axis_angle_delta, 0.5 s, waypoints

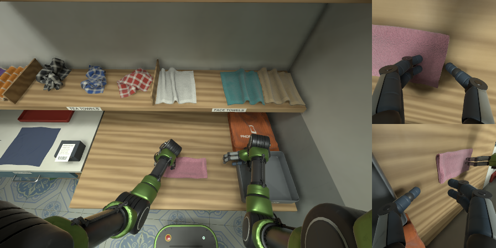R 476 -240 126, 4 61 -79, 6 79 61, 55, tips 0 -36 145, 12 35 147, -12 35 147. L 489 115 25, 0 -10 -100, 1 99 -10, 45, tips 0 32 146, 12 -31 147, -12 -31 147. Base. Head 0 54. Camera 107 -1 1002, 58 0 -82, 0 -100 0

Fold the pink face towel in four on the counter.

right position: 0.0 0.0 0.0; gripper: 5.5; thumb: 0.0 0.0 0.0; index: 0.0 0.0 0.0; middle: 0.0 0.0 0.0
left position: 0.0 0.1 -0.7; rotation: 0.01 -1.00 0.09 0.2; gripper: 4.5; thumb: 0.0 0.1 0.0; index: 0.0 0.0 0.0; middle: 0.0 0.0 0.0
base: 0.0 0.0 0.0
head: 0.1 0.0
